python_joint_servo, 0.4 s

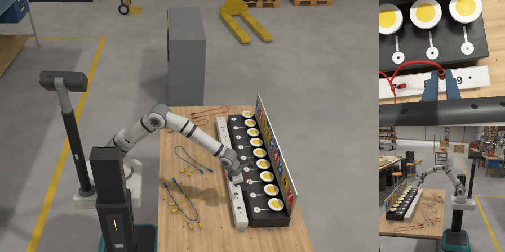R joints 111 37 83 14 37 -29, -166 -663 167, -1 -43 -90, -100 3 0, 12. Torso joints 550. Base. Camera -1344 -327 1480, 79 -4 -62, -4 -100 1
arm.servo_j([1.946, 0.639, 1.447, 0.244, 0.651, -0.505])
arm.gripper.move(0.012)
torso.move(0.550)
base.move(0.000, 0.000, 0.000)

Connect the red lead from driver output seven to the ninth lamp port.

arm.servo_j([2.051, 0.735, 1.455, 0.915, 0.419, -1.242])
arm.gripper.move(0.000)
